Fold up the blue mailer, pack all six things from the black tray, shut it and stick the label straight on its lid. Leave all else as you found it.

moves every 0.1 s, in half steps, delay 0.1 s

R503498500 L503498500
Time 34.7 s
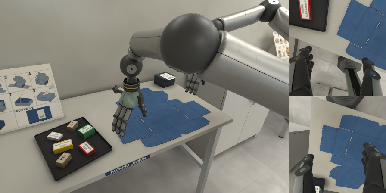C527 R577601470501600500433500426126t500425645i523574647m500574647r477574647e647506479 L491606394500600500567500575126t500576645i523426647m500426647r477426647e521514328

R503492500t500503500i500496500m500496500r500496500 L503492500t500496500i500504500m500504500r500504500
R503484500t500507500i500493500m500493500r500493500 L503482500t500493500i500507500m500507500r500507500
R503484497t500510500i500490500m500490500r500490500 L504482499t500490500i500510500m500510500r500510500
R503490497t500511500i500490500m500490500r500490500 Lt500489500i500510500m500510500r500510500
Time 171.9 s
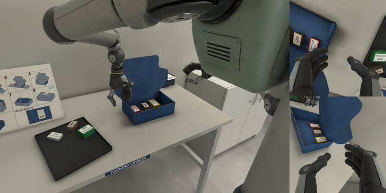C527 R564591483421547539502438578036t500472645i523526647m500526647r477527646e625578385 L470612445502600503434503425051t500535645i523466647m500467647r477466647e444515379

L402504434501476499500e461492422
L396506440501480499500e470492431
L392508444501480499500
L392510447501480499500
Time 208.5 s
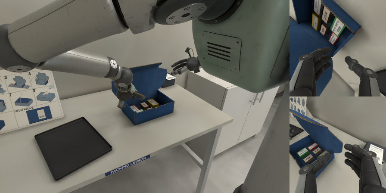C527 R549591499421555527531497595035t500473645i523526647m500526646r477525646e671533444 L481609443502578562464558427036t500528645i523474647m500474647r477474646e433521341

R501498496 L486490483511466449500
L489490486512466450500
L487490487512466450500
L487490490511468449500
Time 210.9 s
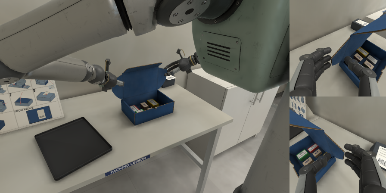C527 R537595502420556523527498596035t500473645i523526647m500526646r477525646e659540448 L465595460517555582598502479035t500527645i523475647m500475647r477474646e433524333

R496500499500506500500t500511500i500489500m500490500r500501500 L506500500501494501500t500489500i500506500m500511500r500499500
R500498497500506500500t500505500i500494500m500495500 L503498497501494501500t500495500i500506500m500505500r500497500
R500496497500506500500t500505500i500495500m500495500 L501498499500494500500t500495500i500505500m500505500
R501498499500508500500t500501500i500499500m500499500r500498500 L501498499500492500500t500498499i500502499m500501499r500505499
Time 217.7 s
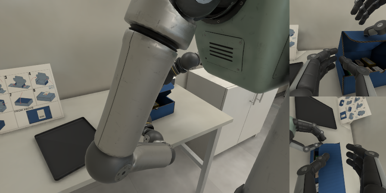C527 R504589443420558514462433564044t500469644i523530647m500530647r477530646e638554446 L488612430465496594593512535004t500512645i523491645m500490646r477487644e484571317

Rt500498501 L451488510470548524500t500513500i500487501m500487500r500486502
L459488524472548523500t500514501i500486501m500486500r500485502
R503498500 L461488531470546521500t500514501i500486501m500487500r500485501
L462488536469546523500t500514500i500487500m500487500r500486500
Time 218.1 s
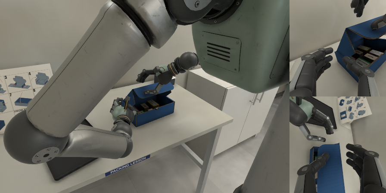C527 R503589444420559514462433564045t500468645i523530647m500530647r477530646e638554446 L478610433498515599595532498030t500524645i523477646m500477646r477472646e455552313

L459490538468548524500t500511500i500489500m500490500r500490500
L459490538469548523500m500493500
L463494540469546523500r500499500
L466498543468546524500r500501500
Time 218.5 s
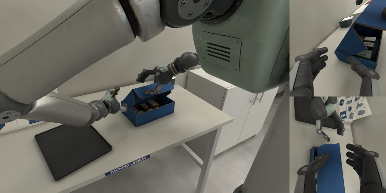C527 R503589444420559514462433564045t500468645i523530647m500530647r477530646e638554446 L471609441526538588580542458052t500536645i523465647m500466646r477461646e440534318

L473506547468546521500r500502500
L479512555468546521500r500503500e486476616
L486522559468546524500r500503500e498478641
L489526562468546524500e516476660
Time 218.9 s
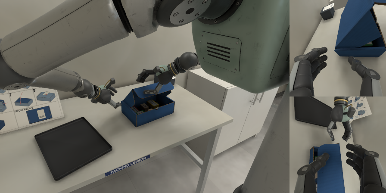C527 R503589444420559514462433564045t500468645i523530647m500530647r477530646e638554446 L465613451545562564553540425054t500537645i523464647m500465646r477463646e435527336

L493528558469544523500
L495522557470542521500
L497510537480528514500
hold
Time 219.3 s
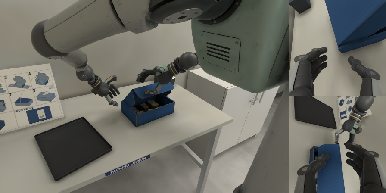C527 R503589444420559514462433564045t500468645i523530647m500530647r477530646e638554446 L464619464550580534520527406054t500537645i523464647m500465646r477464646e442522371

Rt500500499 L500500494497500503500
hold
hold
Rt500499500
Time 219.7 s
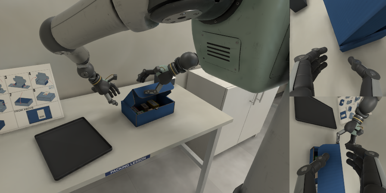C527 R503589444420559514462433564044t500469644i523530647m500530647r477530646e638554446 L463619464549582531518526405054t500537645i523464647m500465646r477464646e445520377

R500500503 L504500501
L504500501
R501500501t500499501
hold
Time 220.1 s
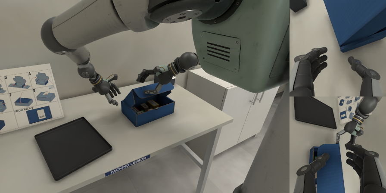C527 R503589444420559514462433564044t500468644i523530647m500530647r477530646e638554446 L464619464549582531518526405054t500537645i523464647m500465646r477464646e445521377

hold
hold
L524520490500496500500e500510494
L541540484500492500500
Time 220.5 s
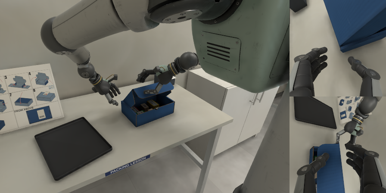C527 R503589444420559514462433564045t500468645i523530647m500530647r477530646e638554446 L464620464548582532519526405054t500537645i523464647m500465646r477464646e445521377

L534546486
L516542490
L511528489
R501502499 L511512486
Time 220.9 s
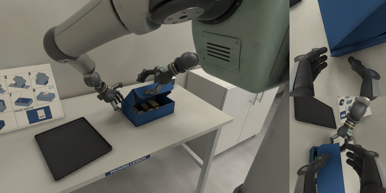C527 R503590444420559514462433564045t500468645i523530647m500530647r477530646e638554446 L470630461548582533521525406054t500537645i523464647m500465646r477464646e446526375

R500514497496496496500 L507502487
R499530499490492493500
R493534507486494492500 Li500501500
R489534514486498492500
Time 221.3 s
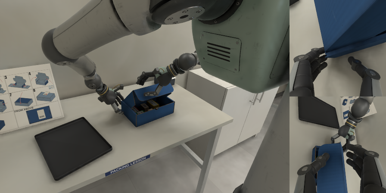C527 R503594444422562508458438566044t500468645i523530647m500530647r477530646e637553447 L471630460547582533522526406054t500537645i523463647m500465646r477464646e446527373

R487532516490500493500 Li500502500
R489534514493500496500
R494536511500500500500t500499500 Li500502500
R499538504509500506500e503508489
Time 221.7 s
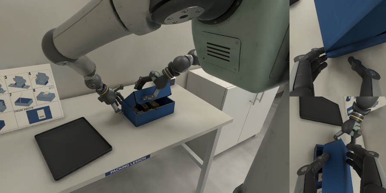C527 R500601447425566503455446571045t500467645i523530647m500530647r477530646e632554448 L471630460548582533522526406054t500537645i523463647m500465646r477464646e446527373

R503542497514500508500
R506542494517500511500 Li500503500
R508540491521502513500
R511536489520502511500t500498500i500503500m500503500r500501500
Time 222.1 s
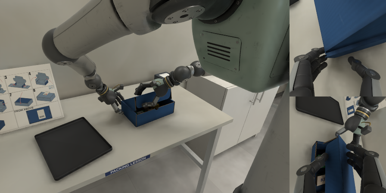C527 R501611446420559510459434563046t500466645i523530647m500530647r477532646e635558442 L471630460547582533522526406054t500537645i523464647m500465646r477464646e446527373

R511524489501500501500t500495500i500506500m500506500r500504500
R508506491483500489500t500494500r500504500 Li500503499
R506496494473500482500 Li500504499
R504496493473500482500t500497500i500503500m500503500
